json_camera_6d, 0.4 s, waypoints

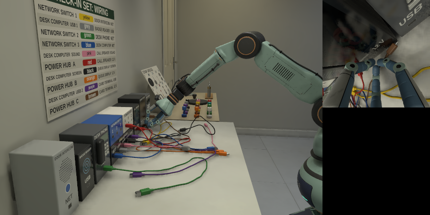R -60 77 1247, -71 71 4, 69 68 26, 6, tips 0 -11 146, 9 5 146, -10 5 146. Base. Camera 381, -1 -98 -22
{"arm": {"position": [-0.060, 0.077, 1.247], "rotation": [-0.153, -0.209, 0.966, 0.691, 0.676, 0.256], "gripper": 0.006, "thumb": [0.000, -0.011, 0.146], "index": [0.009, 0.005, 0.146], "middle": [-0.010, 0.005, 0.146]}, "base": [0.000, 0.000, 0.000]}

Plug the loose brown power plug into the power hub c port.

{"arm": {"position": [-0.064, 0.089, 1.250], "rotation": [-0.214, -0.203, 0.956, 0.698, 0.653, 0.295], "gripper": 0.006, "thumb": [0.000, -0.012, 0.146], "index": [0.009, 0.005, 0.146], "middle": [-0.010, 0.005, 0.146]}, "base": [0.000, 0.000, 0.000]}
